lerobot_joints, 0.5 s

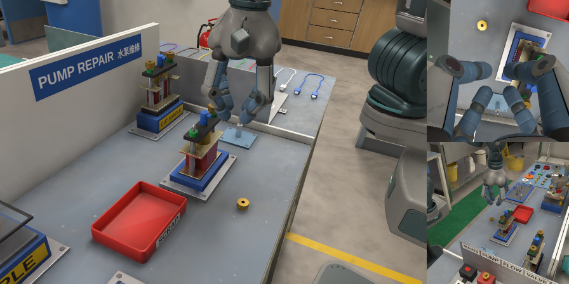R joints -12 -37 1 111 0 68 68, 429 277 172, 0 0 -100, 95 -32 0, 27, tips 0 -23 158, 23 0 157, 0 23 157, -23 0 157. Torso joints 537. Camera 186 699 408, 47 -70 -54, -80 -60 7
{"j1.pos": -12.1, "j2.pos": -37.1, "j3.pos": 1.1, "j4.pos": 111.3, "j5.pos": -0.5, "j6.pos": 67.7, "j7.pos": 68.1, "grip.pos": 17, "thumb_x.pos": 0.0, "thumb_y.pos": -23.3, "thumb_z.pos": 157.5, "index_x.pos": 23.0, "index_y.pos": 0.0, "index_z.pos": 157.3, "middle_x.pos": 0.0, "middle_y.pos": 23.1, "middle_z.pos": 157.0, "ring_x.pos": -23.4, "ring_y.pos": 0.0, "ring_z.pos": 157.0, "t1.pos": 536.9}

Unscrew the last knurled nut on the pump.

{"j1.pos": -13.3, "j2.pos": -23.0, "j3.pos": 5.7, "j4.pos": 105.5, "j5.pos": -0.4, "j6.pos": 69.1, "j7.pos": 116.3, "grip.pos": 17, "thumb_x.pos": 0.0, "thumb_y.pos": -23.3, "thumb_z.pos": 157.6, "index_x.pos": 23.1, "index_y.pos": 0.0, "index_z.pos": 157.3, "middle_x.pos": 0.0, "middle_y.pos": 23.2, "middle_z.pos": 156.9, "ring_x.pos": -22.8, "ring_y.pos": 0.0, "ring_z.pos": 157.0, "t1.pos": 536.8}
